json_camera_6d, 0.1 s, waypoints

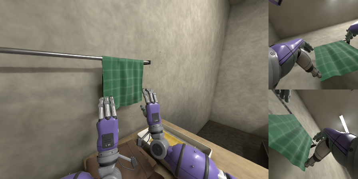R 48 51 476, -28 -49 83, 9 -87 -49, 90, tips 15 -5 124, 21 100 126, 4 99 125, -12 100 122. L -98 81 365, -27 -50 82, -9 87 49, 90, tips 15 6 124, 21 -99 125, 4 -99 125, -12 -100 122. Base. Head 0 12. Camera 466, 0 -98 -20
{"right": {"position": [0.048, 0.051, 0.476], "rotation": [-0.957, 0.057, -0.286, 0.094, -0.869, -0.487], "gripper": 0.090, "thumb": [0.015, -0.005, 0.124], "index": [0.021, 0.100, 0.126], "middle": [0.004, 0.099, 0.125], "ring": [-0.012, 0.100, 0.122]}, "left": {"position": [-0.098, 0.081, 0.365], "rotation": [0.958, -0.058, 0.281, -0.091, 0.867, 0.491], "gripper": 0.090, "thumb": [0.015, 0.006, 0.124], "index": [0.021, -0.099, 0.125], "middle": [0.004, -0.099, 0.125], "ring": [-0.012, -0.100, 0.122]}, "base": [0.000, 0.000, 0.000], "head": [0.000, 0.201]}

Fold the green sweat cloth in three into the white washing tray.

{"right": {"position": [0.041, 0.052, 0.489], "rotation": [-0.956, 0.057, -0.288, 0.099, -0.862, -0.498], "gripper": 0.090, "thumb": [0.015, -0.005, 0.124], "index": [0.021, 0.100, 0.126], "middle": [0.004, 0.100, 0.125], "ring": [-0.012, 0.100, 0.122]}, "left": {"position": [-0.105, 0.082, 0.379], "rotation": [0.958, -0.057, 0.281, -0.096, 0.860, 0.501], "gripper": 0.089, "thumb": [0.015, 0.006, 0.124], "index": [0.021, -0.099, 0.125], "middle": [0.004, -0.099, 0.125], "ring": [-0.012, -0.099, 0.122]}, "base": [0.000, 0.000, 0.000], "head": [0.001, 0.202]}
